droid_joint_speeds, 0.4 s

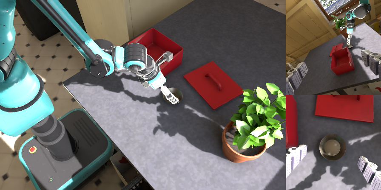R joints 42 35 158 12 66 153, 461 -497 81, 43 -13 -89, -29 -96 0, 111. L joints 17 15 142 78 96 69, 455 46 354, 19 -96 -21, -94 -11 -33, 116. Torso joints 266. Camera 85 -846 783, 34 46 -82, 75 -66 -6

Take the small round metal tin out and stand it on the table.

[0.14, -0.38, -0.05, 0.26, -0.23, -0.24, 0.02, 0.00, 0.01, 0.00, 0.00, 0.00, 0.00, 0.00, 0.000]
